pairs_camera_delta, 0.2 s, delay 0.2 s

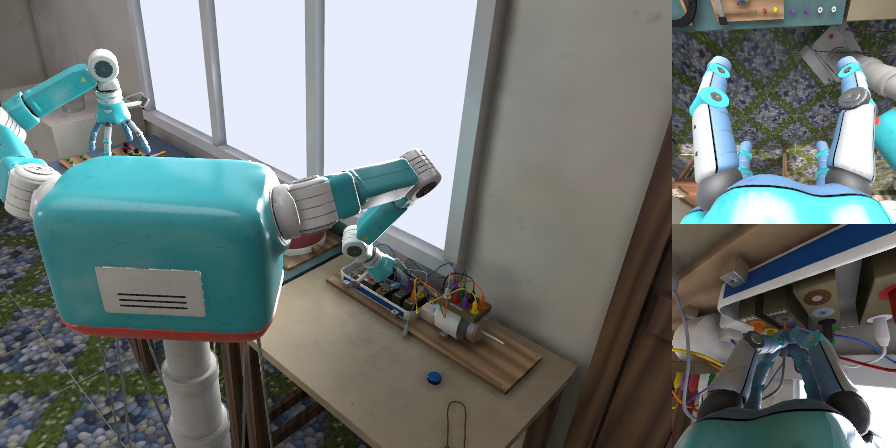R 180 174 1614, 61 59 53, 33 -79 51, 2, tips 0 -2 120, 6 0 122, 0 14 120, -13 0 120. L -566 -199 1465, -1 86 51, 100 4 -4, 126, tips 0 73 123, 73 0 123, 0 -73 123, -73 0 123. Base. Camera 1046, 2 -86 -50

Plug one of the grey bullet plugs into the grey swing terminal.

R: position x=-1 y=+8 z=+4 rotation rx=+0.2 ry=-0.3 rz=-0.1 grip=-2 thumb thumb_x=+0 thumb_y=+18 thumb_z=-14 index index_x=-31 index_y=+0 index_z=-28 middle middle_x=+0 middle_y=-27 middle_z=-19 ring ring_x=+27 ring_y=+0 ring_z=-20 | L: position x=+0 y=+0 z=+0 rotation rx=+0.1 ry=+0.0 rz=+0.0
